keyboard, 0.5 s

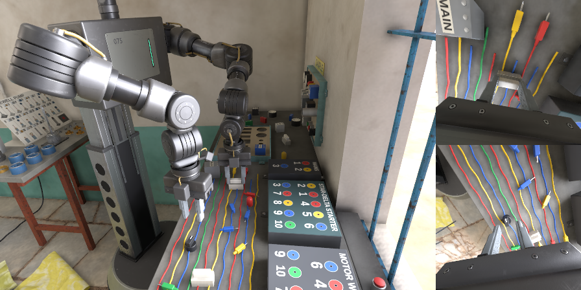R -101 450 536, 0 100 0, 93 0 -37, 32. L 22 521 790, 0 100 0, 100 0 -9, 42. Base. Camera 555, -3 43 90, 100 8 0

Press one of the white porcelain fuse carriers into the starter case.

L> d1 r12 w2 x12
